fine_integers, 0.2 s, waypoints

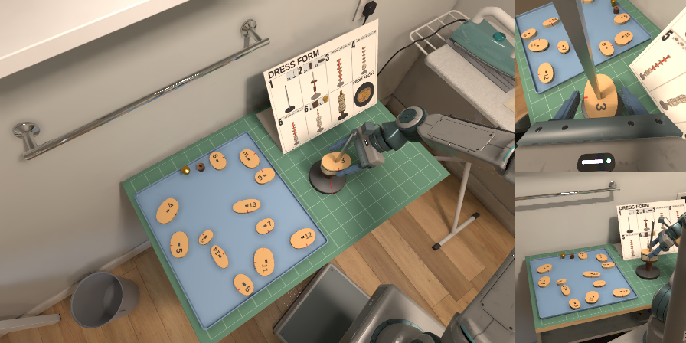R 492 -289 132, 42 53 -74, 78 -62 0, 75. Camera 432 135 893, 26 -29 -92, -74 -68 1
49166,-28920,13192,-24045,-11608,-9350,7468

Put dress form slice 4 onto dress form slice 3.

49169,-28934,15381,-24049,-11609,-9350,9668
